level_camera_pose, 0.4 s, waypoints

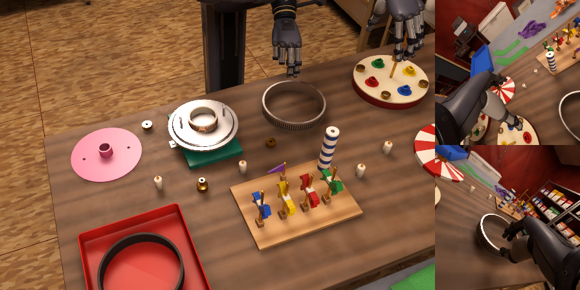R 186 766 927, 0 93 -36, 2 -36 -93, 21, tips 15 29 125, 24 65 125, 6 65 126, -10 40 66, -22 39 59. L 362 585 807, 0 100 0, -36 0 93, 96, tips 15 12 123, 21 -106 124, 4 -106 125, -13 -107 122, -28 -104 102. Base. Camera 833, -1 76 65, 100 2 0
R546691482500593464502464407021t500500500i500500500m500500500r500500500l500500500 L591646452500600500464500593096t500500500i500500500m500500500r500500500l500500500 B500500500

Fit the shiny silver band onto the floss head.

R547702482500593464502464407021
